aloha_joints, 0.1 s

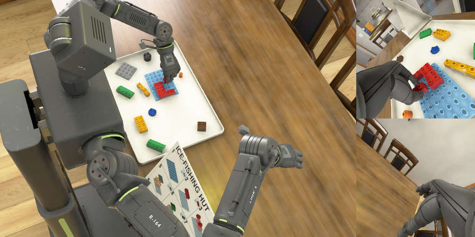R joints 123 74 -112 121 75 -69 50, 490 -296 1196, 0 0 -100, 100 0 0, 81, tips 13 -10 103, 18 89 104, 3 90 105, -11 90 102, -24 88 86. L joints 35 58 -71 79 113 -51 -95, 405 291 806, 0 -1 -100, -2 100 -1, 5, tips 13 -26 104, 14 -49 105, 5 -38 53, -8 -35 47, -19 -35 42. Torso joints 835. Base. Camera 21 -676 2377, 20 44 -88, 93 -36 3
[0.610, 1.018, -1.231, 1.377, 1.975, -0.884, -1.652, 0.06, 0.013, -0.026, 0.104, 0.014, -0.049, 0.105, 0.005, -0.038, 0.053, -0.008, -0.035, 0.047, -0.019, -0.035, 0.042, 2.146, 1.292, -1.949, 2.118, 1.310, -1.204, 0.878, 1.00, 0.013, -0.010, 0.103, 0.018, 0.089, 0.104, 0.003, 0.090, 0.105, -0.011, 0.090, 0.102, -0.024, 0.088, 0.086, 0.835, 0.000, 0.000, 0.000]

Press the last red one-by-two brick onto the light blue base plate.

[0.603, 1.003, -1.231, 1.352, 1.972, -0.881, -1.667, 0.00, 0.015, -0.038, 0.100, 0.015, -0.039, 0.101, 0.005, -0.038, 0.053, -0.009, -0.035, 0.048, -0.018, -0.035, 0.042, 2.146, 1.292, -1.949, 2.117, 1.310, -1.204, 0.878, 1.00, 0.013, -0.010, 0.103, 0.018, 0.089, 0.104, 0.003, 0.090, 0.105, -0.011, 0.090, 0.102, -0.024, 0.088, 0.086, 0.835, 0.000, 0.000, 0.000]
